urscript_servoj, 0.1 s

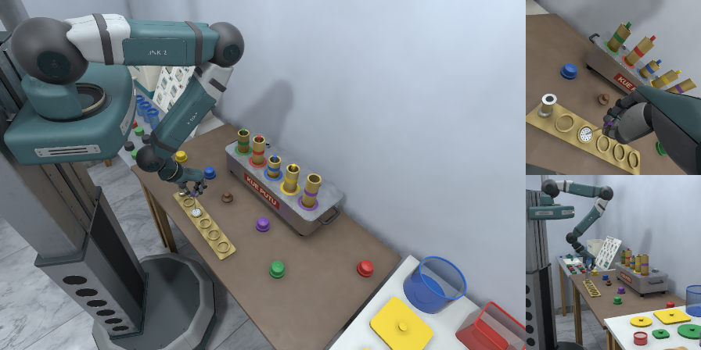R joints -19 90 136 -80 0, 254 83 129, -6 -2 -100, 94 33 -6, 4, tips 15 36 124, 24 55 126, 6 55 125. Torso joints 931. Camera 330 -589 900, 17 68 -72, 98 -18 6
servoj([-0.3323, 1.5693, 2.3755, -1.3876, -0.0027])
rq_move(244)
set_thumb([0.015, 0.036, 0.124])
set_index([0.024, 0.055, 0.126])
set_middle([0.006, 0.055, 0.125])
set_torso([0.931])

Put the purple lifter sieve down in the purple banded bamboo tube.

servoj([-0.3149, 1.4885, 2.4443, -1.3755, -0.0027])
rq_move(255)
set_thumb([0.016, 0.046, 0.121])
set_index([0.023, 0.050, 0.124])
set_middle([0.006, 0.052, 0.123])
